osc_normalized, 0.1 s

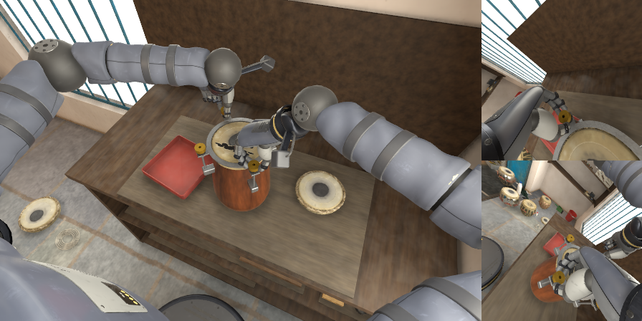R 469 -66 297, 1 -1 -100, 2 100 -1, 19, tips 15 29 124, 23 64 125, 6 63 125, -10 43 56, -22 42 51. L 610 81 297, 0 -1 -100, -72 -70 1, 19, tips 14 -29 124, 23 -64 125, 6 -63 125, -10 -43 56, -22 -42 51. Base. Camera 143 -209 789, 53 29 -80, 43 -90 -4

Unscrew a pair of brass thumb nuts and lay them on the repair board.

[-0.001, 0.002, 0.000, 0.002, 0.005, 0.321, 0.91, 0.000, 0.000, 0.000, 0.000, 0.000, 0.000, 0.000, 0.000, 0.000, 0.000, 0.000, 0.000, 0.000, 0.000, 0.000, -0.003, -0.001, 0.000, 0.004, 0.005, 0.311, 0.91, 0.000, 0.000, 0.000, 0.000, 0.000, 0.000, 0.000, 0.000, 0.000, 0.000, 0.000, 0.000, 0.000, 0.000, 0.000, 0.000, 0.000, 0.000]
